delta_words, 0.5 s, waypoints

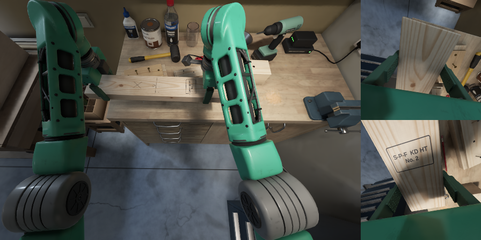R 97 454 304, 1 100 0, 3 0 100, 89. L -278 455 317, 0 100 0, 3 0 100, 89. Base. Camera 634, 0 93 37, 100 0 0

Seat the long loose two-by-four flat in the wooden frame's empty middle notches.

R left 1 up 1 tipaway 0 close 10 L up 1 tipaway 0 close 10 B500608499
